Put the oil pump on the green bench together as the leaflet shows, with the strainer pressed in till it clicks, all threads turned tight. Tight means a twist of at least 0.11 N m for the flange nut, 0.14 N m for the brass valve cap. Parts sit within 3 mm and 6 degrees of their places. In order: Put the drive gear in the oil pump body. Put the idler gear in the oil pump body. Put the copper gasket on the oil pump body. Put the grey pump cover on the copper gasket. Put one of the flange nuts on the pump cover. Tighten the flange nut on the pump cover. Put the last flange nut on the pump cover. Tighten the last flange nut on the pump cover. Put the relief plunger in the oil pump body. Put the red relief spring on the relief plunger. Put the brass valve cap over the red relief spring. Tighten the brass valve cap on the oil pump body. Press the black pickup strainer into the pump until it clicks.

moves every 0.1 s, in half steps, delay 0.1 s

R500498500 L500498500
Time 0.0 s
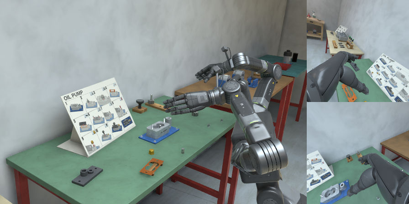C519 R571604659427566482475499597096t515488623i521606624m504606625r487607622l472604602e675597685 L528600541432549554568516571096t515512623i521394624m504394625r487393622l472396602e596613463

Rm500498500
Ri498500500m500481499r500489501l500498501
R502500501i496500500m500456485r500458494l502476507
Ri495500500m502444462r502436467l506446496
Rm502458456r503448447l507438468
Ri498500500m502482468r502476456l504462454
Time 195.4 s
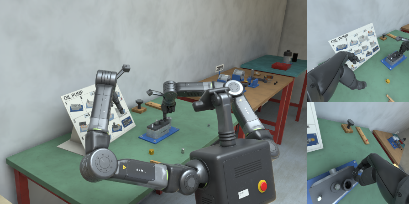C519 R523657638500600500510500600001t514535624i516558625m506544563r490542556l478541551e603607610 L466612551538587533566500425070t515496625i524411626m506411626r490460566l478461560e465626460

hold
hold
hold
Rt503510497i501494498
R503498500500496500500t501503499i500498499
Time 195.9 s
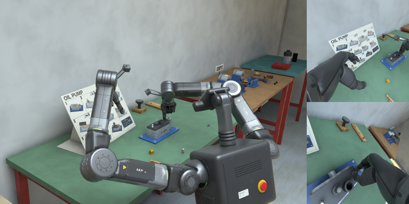C519 R523657638500600500514500599002t514535624i516558624m506545563r490543556l478542550e600607608 L467612551538587533566500425070t515496625i524411626m506411626r490460566l478461560e465626460

R503496500500490500500t500499500i500501500e506496499
R503494500499478502500t500499500i500501500
R503492500499452502500t500498500i500502500
R503492500500426500500t500498500i500502500
R503494500500412500500t500498500i500503500e571520538
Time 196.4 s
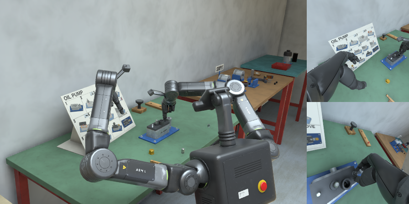C519 R523656638500600500489500599005t514532624i516560625m506545563r490543556l478542550e605606610 L466612551538587533566500425070t515496625i524411626m506411626r490460566l478461560e465626460

R503498500500408500500t500497500m500500502r500499502l500499501
R501500498499406502500i499502500m500499505r500498504l501497503
R501502498499406502500i499502501m500499504r500497505l501498505e548550539
R502502501499408502500t501499500m500499507r500498506
R502502501499414502500t501500500m500500505r500499504l500501504
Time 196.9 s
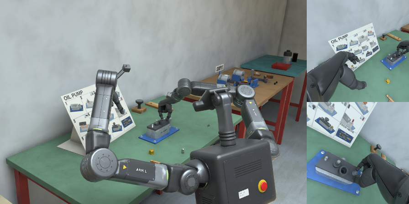C519 R523657638501600500420501559010t514529624i515564625m507544567r490541560l479539554e621615620 L467612551538587533566500425070t515496625i524411626m506411626r490460566l478461560e465626460

R503502500499446502500l500500503
R503500500500478500500m500500502r500500502l500500503
Rm500500502r500500502
Rm500500502r500500502
Rm500500502r500500502l500500501
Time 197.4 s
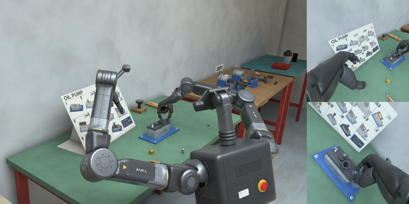C519 R523657639501600500405501530010t515529624i515564626m507543572r490540565l478539559e623623625 L466612551538587533566500425070t515496625i524411626m506411626r490460566l478461560e465626460

hold
R503498500500502503500t500505500i500494500
hold
R503498500i501494500
R503498500t500504500i501493500
Rt500502500i500499499
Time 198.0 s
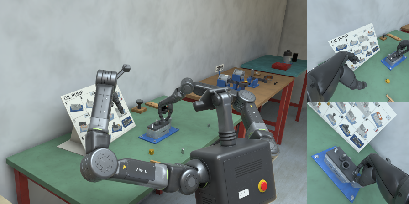C519 R523657639500600500405500531003t515533624i515560626m507543574r490540566l478539559e624623625 L467612551538587533566500425070t515496625i524411626m506411626r490460566l478461560e465626460

Rt502515495i503483493m500500499r500500499l501500499
Rt504531485i507468482m500500497r500500497l501500497
Rt506541476i510458473
Ri509459473m500500497r500500497
Rm500500497r500500497l500500498
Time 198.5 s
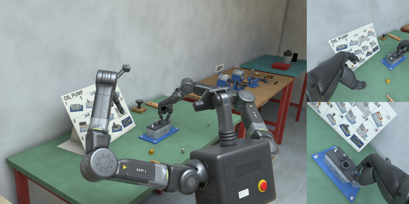C519 R523658639500600500405500531000t516536624i516557625m507543572r490540564l479539557e624623625 L466612551538587533566500425070t515496625i524411626m506411626r490460566l478461560e465626460

R501496498500502500500m500500497l501500498
R501496498500506500500m500500497r500500497l501501498
R501496498500510500500m500500497r500500497l500501498
R503496500500514500500
R503496500500520500500m500500497r500501497l500500498e496484492
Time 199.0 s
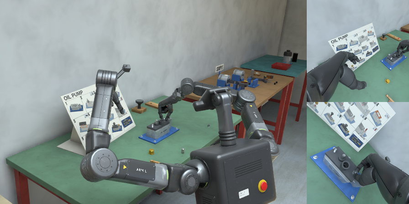C519 R523657639500600500406500535000t515537623i516558625m507543567r490540560l479540554e624622624 L467612551538587533566500425070t515496625i524411626m506411626r490460566l478461560e465626460

R503496500500524500500
R503496500500530500500m500501497l500501498
R503496500500534500500
R503496500500534500500r499501499
R504496501500534500500e483476486
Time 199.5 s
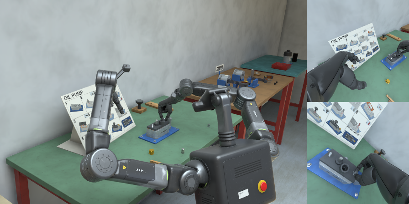C519 R523657638500600500417500556000t512537623i517557625m507544563r491541557l478541551e623618622 L466612551538587533566500425070t515496625i524411626m506411626r490460566l478461560e465627460

R504496501500536500500
R504496501500536500500t512538478r500502499
R504496501500536500500
R504496501501534498500
R504496501501534498500t514538477m500501500e471480482
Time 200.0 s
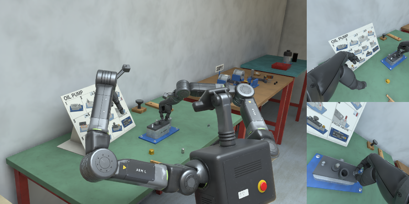C519 R523658638499600500438499579000t510537623i517557625m507545563r490543556l478541551e619613619 L466612551538587533566500425070t515496625i524411626m506411626r490460566l478461560e465626460

R504496501501536498500
R504496501500536500500
R504496501500534500500
R504496501500534500500
R504496501500536500500
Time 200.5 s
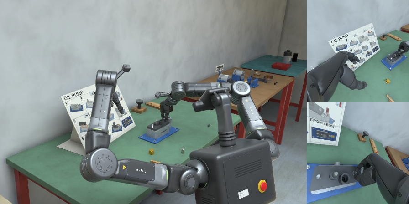C519 R523657638499600500466499594000t512537623i517557625m507545563r490543556l478541551e613609615 L466612551538587533566500425070t515496625i524411626m506411626r490460566l478461560e465626460

R503496500500528500500t513539477i509460474e470490484
hold
hold
hold
hold
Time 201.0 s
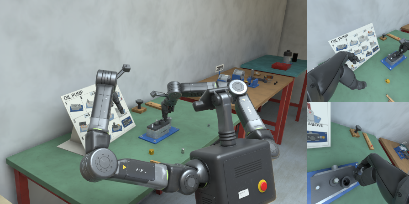C519 R523657638499600501484499599000t514536623i516557625m507545563r490543556l478541551e608607612 L467612551538587533566500425070t515496625i524411626m506411626r490460566l478461560e465626460

R503496500500516500500
R503496500500530500500i509461475
R501496498500536500500
R500496500500534500500
R503496500500534500500
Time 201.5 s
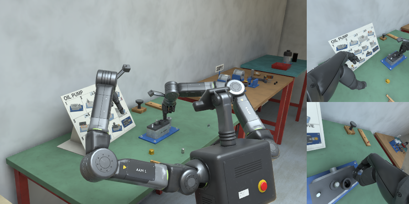C519 R523657638499600501501499600000t515536623i516557625m507545563r490543556l478541551e604606610 L466612551538587533566500425070t515496625i524411626m506411626r490460566l478461560e465626460

R503496500500534500500
R503496500500522500500
hold
R503496500500502500500
Rt512540476i509461475
